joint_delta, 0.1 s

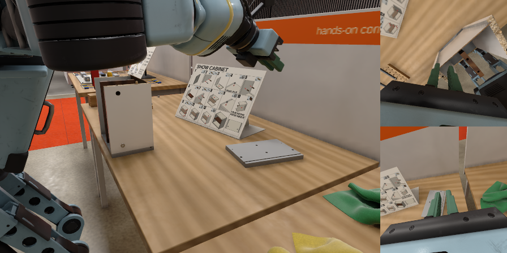R joints 112 78 -83 116 52 -47 47, 594 -392 1083, 86 8 -50, 9 -100 0, 14. L joints 127 34 -82 119 106 -97 29, 391 110 1068, 1 -1 -100, -85 -53 0, 20. Torso joints 427. Base. Camera 118 -834 1139, 45 83 -33, 88 -48 1

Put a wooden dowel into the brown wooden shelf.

R499500500500499500501500 L477585508506481483380500
